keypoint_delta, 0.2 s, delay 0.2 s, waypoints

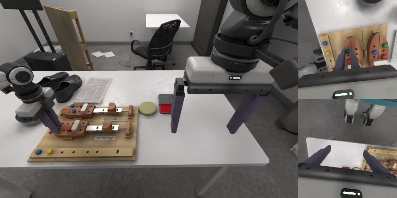R 130 258 195, 0 100 0, -100 0 1, 128. L -395 462 346, 0 100 0, -1 0 100, 17. Base. Camera 535, 0 66 75, 100 0 0

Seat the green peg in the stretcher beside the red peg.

R500500500 L501516499498501483498501517 B500500500
